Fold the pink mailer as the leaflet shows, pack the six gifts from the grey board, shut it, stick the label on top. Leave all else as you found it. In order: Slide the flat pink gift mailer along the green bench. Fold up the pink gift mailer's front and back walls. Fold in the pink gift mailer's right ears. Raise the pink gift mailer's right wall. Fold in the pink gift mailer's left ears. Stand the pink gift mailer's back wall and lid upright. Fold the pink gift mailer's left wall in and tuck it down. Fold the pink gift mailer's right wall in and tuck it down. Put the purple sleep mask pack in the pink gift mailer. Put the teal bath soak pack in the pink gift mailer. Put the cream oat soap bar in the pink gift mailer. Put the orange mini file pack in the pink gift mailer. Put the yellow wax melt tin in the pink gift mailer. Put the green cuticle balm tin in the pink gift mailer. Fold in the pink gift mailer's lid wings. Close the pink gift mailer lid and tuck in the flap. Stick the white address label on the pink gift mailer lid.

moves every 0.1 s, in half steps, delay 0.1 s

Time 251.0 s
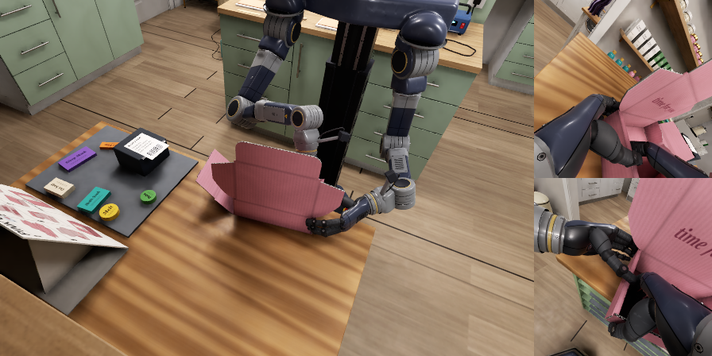C547 R543682402527596507474515405054t517511624i519582625m505578624r489574621l473579609e487662476 L541670382409514538535484592085t519503625i521404625m504404625r489402622l472404607e619680459

L497514504t492498499r498505500
L497512504
Lt489497500
Lt488497500
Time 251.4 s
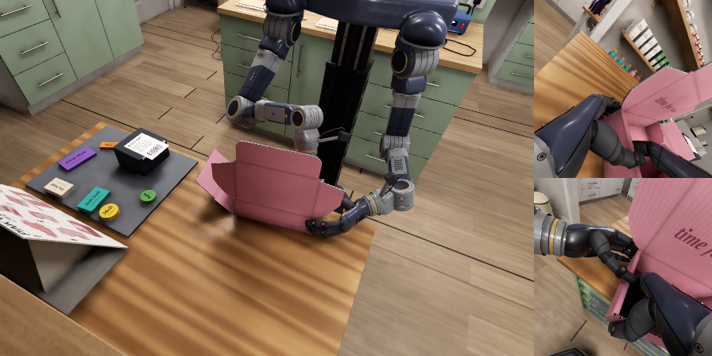C547 R543682402527596508474515405054t516511624i519582625m505578624r489574621l473579609e487662476 L541671381408514538535483592086t523505624i521404625m504404625r489403621l472404607e619680459

Lt486496500r498505501
Lt485496500
Lt484495500m499501501r498505501
Lt482495500r498505501
L499512503489500501500t481494500r498505501
L498512501479500507500t480494500
L498514501473500508500t478494499
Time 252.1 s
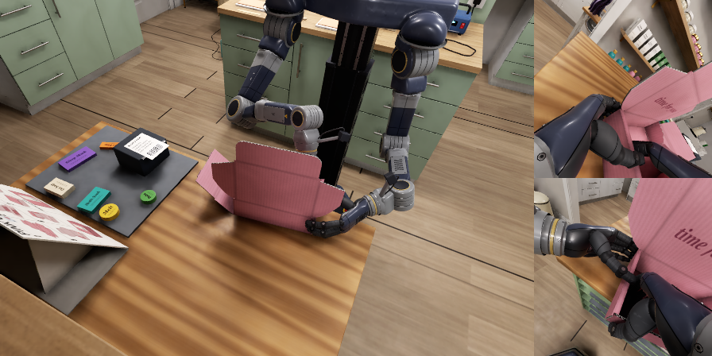C547 R543682402527596508474515405054t516511624i519582625m505578624r489574621l473579609e487662476 L541671381408514537535486592086t523504624i521404625m503404626r487403622l472404607e619680459

L497518499468498509500t477494499m501500499
L495518498473498508500m501499499
Lt471494499r501499500
L496522500490500499500t469494498m500499500r501496499
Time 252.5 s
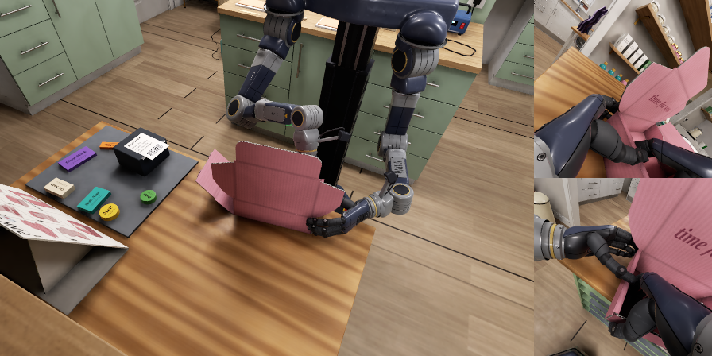C547 R543682402527596507474515405054t516512624i519583625m505579624r489575621l473579609e487662476 L541670381407513535535504593084t530503624i521404625m504405625r486407622l472404607e618680461

Lt468494498r501496499
L495520498t467495498
Lt465495498
Lt465495498
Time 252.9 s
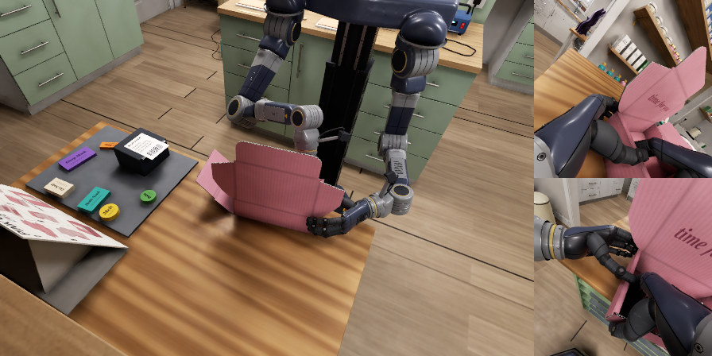C547 R543682402527596507474515405054t516512624i519583625m505579624r489575621l473579609e487662476 L541670381407513535536504593084t530503624i521404625m504404625r487403621l472404607e618680461

Lt465495498
hold
R498518505 L496518500495498498500t465496497
R498514505 L496516500496498497500
R498508505507498496500 L494512501500500496500t465496497
R501504506 L497510502500500496500
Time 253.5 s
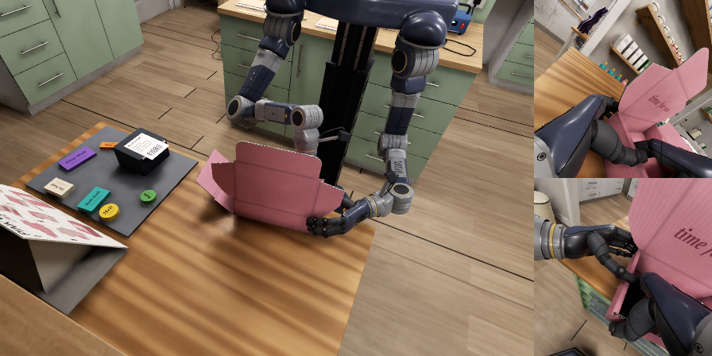C547 R543682402527596508474515405054t516512624i520583625m505579624r489575621l473579609e487662476 L541670381407513535535501594085t527504624i521404625m504404625r487403621l472404607e618680461

R503502505 L497510502498500497500
R506502503m499500501l500499500 Lt468495497
R510504501t500496500i501501501m499506501r499510500l500507500
R513504502502498499500t500501500i501498501m500500501r499500500l500499500 L499518503490498499500
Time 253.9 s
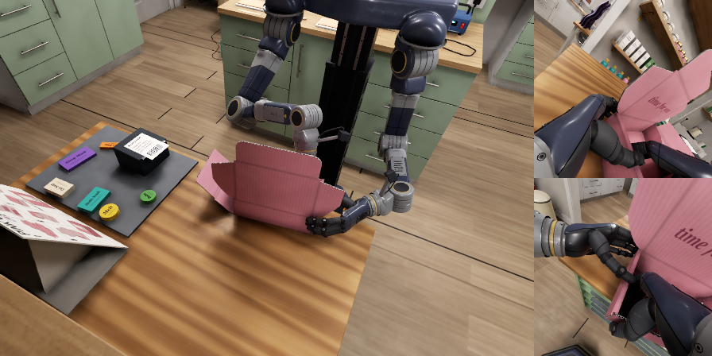C547 R543681402528596510474517405054t515513624i519584625m504580625r488576621l473579609e487661475 L541669381408513536536497593086t521504624i521404625m504404625r487403621l472404607e618680460

R513504502t500497500i502501500m500506500r500509500l500503500 L498522501487498501500t470494496
Rt500496500i502501500r500508500l500506500 L497526502483500503500
Rm500507500r500509500 L497528502483500503500
Rt500498500r500509501 Lt467494496
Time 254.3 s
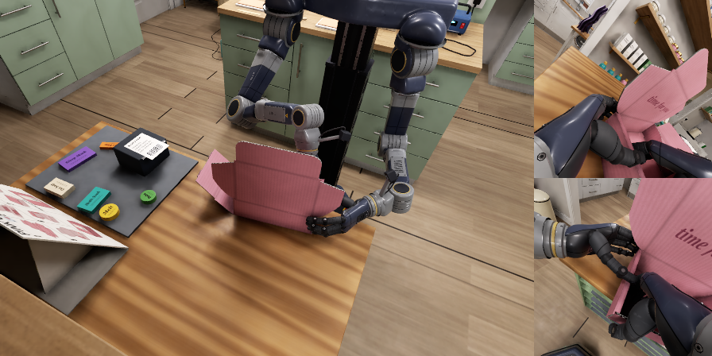C547 R544681403527596510474517405061t515509624i518586625m504584625r488582621l472587610e488661474 L541669381407513535536502593084t525503624i521404625m504404625r487403621l472404607e618680461

Ri503500500m500505501 L496526500488498500500
Rr500508501
Ri504499500 Lt465496496
Rr499508500
Ri504498500r499509500
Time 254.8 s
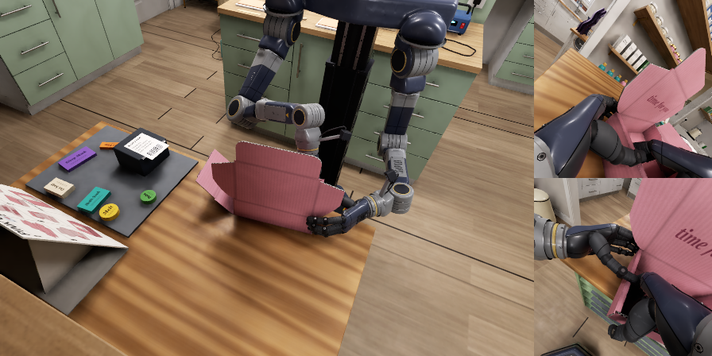C547 R544681403527596510473517405064t515508624i518587625m504586625r488585621l472588610e488661474 L541669381407513535535503593084t526503624i521404625m504404625r487403621l472404607e618680461

Ri505497501m500504501 Lt465496497
Rr499509501
R505504497 L496522500493500499500t465496497
R503502498i506497500 L496520500496500497500e506500503
R495500498i506496500 L496516500500500496500t464497496
R485496502i506496500 L497512499500500496500
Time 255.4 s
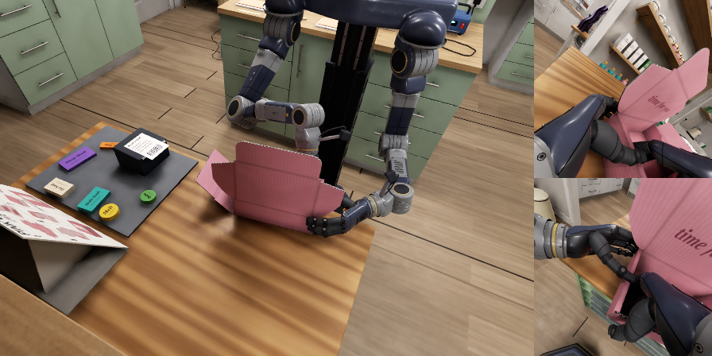C547 R544681403527596510474518405064t515508624i520587625m504587625r488587622l472588610e488661474 L541669381407513536536500593085t525504624i521404625m504404625r487403621l472404607e619680461

R473496506i505497500m499501501r498506500 L497510499498500497500
R465500510m500498500 Lt468495496
R466506509500500500500i498501500m500497499r499500500 L500512500495500498500
R474514507i496502500m500497499r500498500 L500510500498500497500
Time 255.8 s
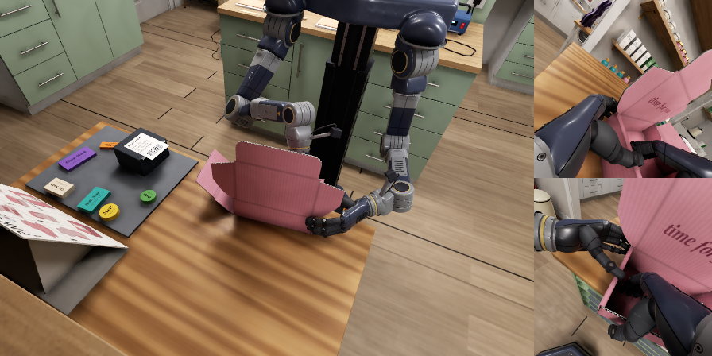C547 R538680404528595510475518405063t515508624i525583625m504588626r487593622l472588610e485662478 L541669381408513536536496593086t520505624i521404625m504404625r487403621l472404607e620680460

R485520506i496502500r499497500 L503504496507508492500t471494496
R491522505r498496500 L507496492518520488500t473494496
R495522503r497496500 L510494485517526489500t478496496
Rr497496501 L512498484510528492500t481496496
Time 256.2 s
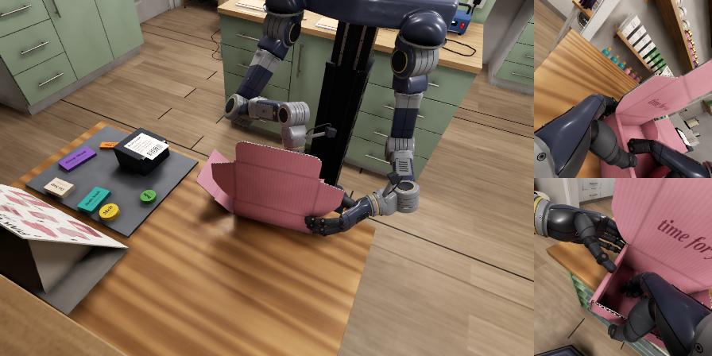C547 R535681404527596508476515404062t515508624i521585625m504585625r490590621l472588610e484664481 L541667381413514546544482588083t505502623i521404625m504403625r487402621l472404607e622679453

Rr497496501 L507496492503520498500t495498499
Rm500503501r496497502 Lt517503503
Rm500504501r496496502 Lt522504504
Rm500504501 Lt518503502
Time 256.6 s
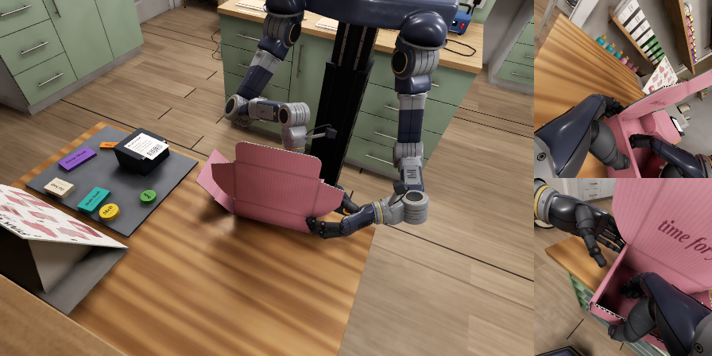C547 R535681404527596508476514404062t515507624i521585625m504583625r490589620l472588610e484664481 L543667380419514557553479582082t502501623i521404625m504403625r487403621l472404607e625675443

Rm500505501 Lt508501501
Rr495495502
Rm499505501r495495502
Rr495494502
Rm499505501r494494502
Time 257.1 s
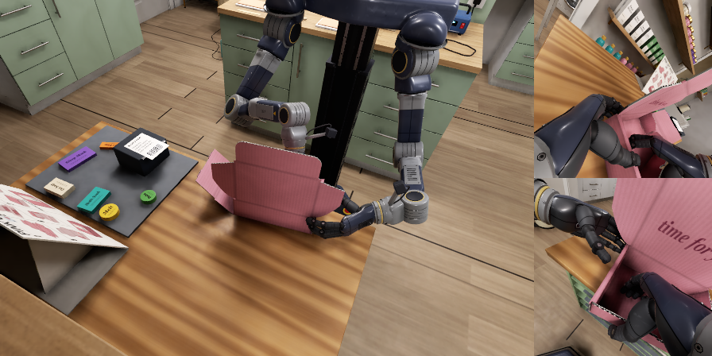C547 R535681404527596507476514404063t515508624i521585625m504585625r489588622l472588610e484664481 L543667380419514556553479582084t515503625i521404625m504403625r487403621l472404607e625675443

Rr494493502
R496522509m500504501
Rr495494501
R497520511508504498500t500502500i500499500m500501500r499494500l500496500 L500498500
R501514513504504500500t500515499i500492500m500496499r500494500l500494500 L507494492497500502500
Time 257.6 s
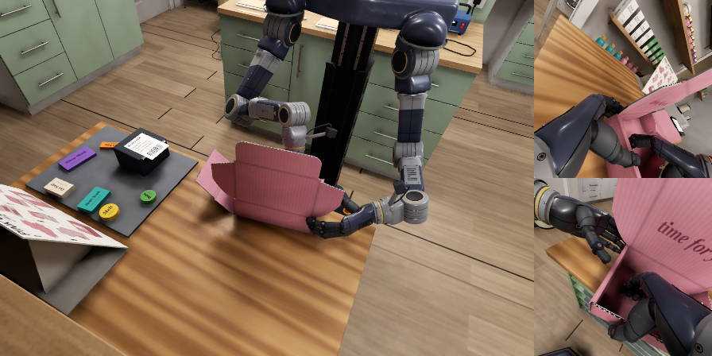C547 R535681404526596507476513404063t515508624i521585625m504587626r487585622l472588610e484664481 L543667380419514556553479582084t515503625i521404625m504403625r487403621l472404607e625675443

R505502518500502504500t501527497i500486499m500492499r501499500l500499499e498500501 L523488483490498503500
R510478522494500510500t502528495i500486499m500491499r501497500l500499499e495492491 L553480475480494502500
R508450518489500513500t500493500i500503500m500499500e494484481 L577470478470488500500
R506428515490500510500t499478502i500511501m500504501r500501500l500502500e493472467 L587456500466486492500
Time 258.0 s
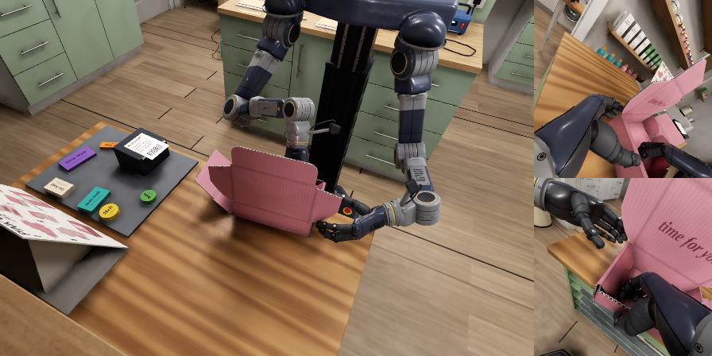C547 R536678407520598503475508404027t517533622i521571625m504579624r487582622l473583609e484664481 L551664375417519552550489586084t515503625i521403625m504403625r487403621l472404607e626675443

R499426510493498508500i500512501m500504501 L574452523468486483500
R494456506496498505500t499492500i500505500 L538470520482492487500
Rt500499500 L508492510
hold
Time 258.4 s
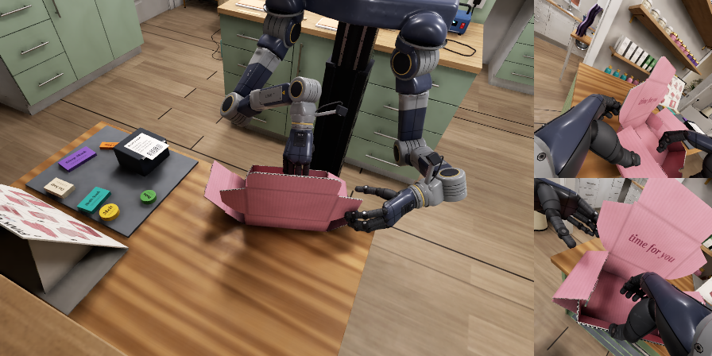C547 R536666408515599498475502403059t515510624i521584626m504583625r487583622l472586609e482659475 L564657377415535540543501590084t515503625i521403625m504403625r487403621l472404607e629676449

L498500501
L499498503500500500500
hold
hold
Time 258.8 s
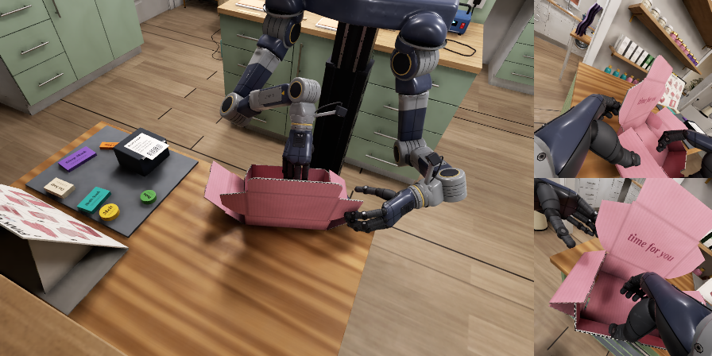C547 R535666408515599498475502403059t515510624i521584625m504583625r487583622l472586609e482659475 L564657376415535540543501590084t515503625i521403625m504403625r487403621l472404607e629676448

L499498503
R496492505498498501500 L503490510498498497500
R479462512494492506500 L513462541490492478500
R459434521487484510500 L524434572484488463500
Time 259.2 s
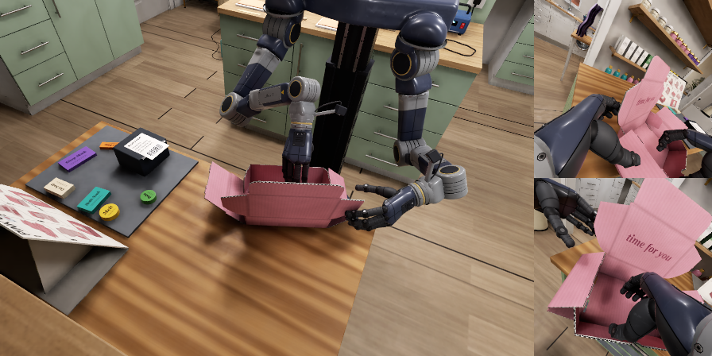C547 R534665408514599497477501403059t515510624i521584625m504583625r487583622l472586609e482658475 L564655378416538538541500591084t515503625i521404625m504403625r487403621l472404607e629676449

R433432532483470511500 L519430579483490461500
R410442536480460513500e439496571 L503444567486492462500
R395454533480454513500e439504593 L473472542489494463500
R388464530483452511500e454508599 L440496524490496462500
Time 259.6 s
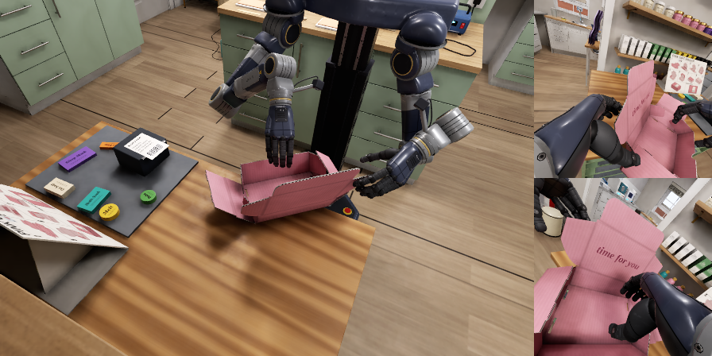C547 R518651414507599486502486401059t515510624i521584625m504583625r487583622l472586609e472656483 L567643392428565525533501594084t515503625i521404625m504403625r487403621l472404607e632675447

R386476525488448507500 L408512519488496454500
R380484519490442503500 L385520520482496443500
R378490515493440499500 L375522521480496440500
R379494512495440498500 L376520520480494443500e383396380
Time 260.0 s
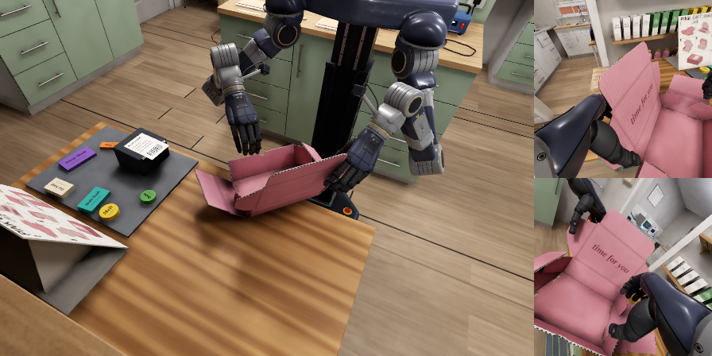C547 R492646418510598480541478412059t515510624i521584625m504583625r487583622l472586609e464657502 L547647396458590515530498595084t515503625i521404625m504403625r487403621l472404607e629664425

R381494511496440497500 L390518520481494449500e372404418
R389492511496444497500 L411514517484496459500
R418494509497456499500 L448508513491498475500
R450496505498472501500 L481504506496500489500
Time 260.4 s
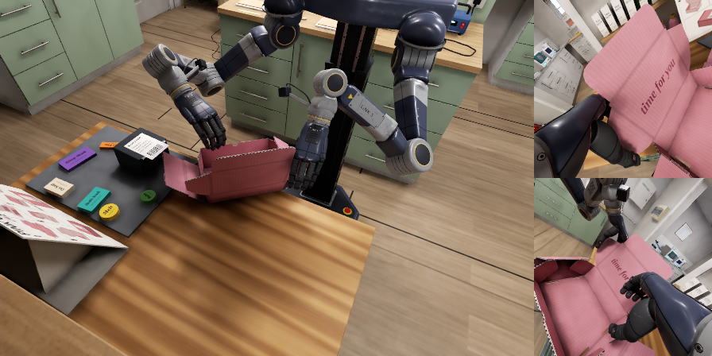C547 R466645420520597484574474437059t515510624i521584625m504583625r487583622l472586609e456647502 L526652398492600502526500597084t515503625i521404625m504403625r487403621l472404607e603644406

R480496502498486501500 L499500503
hold
hold
hold
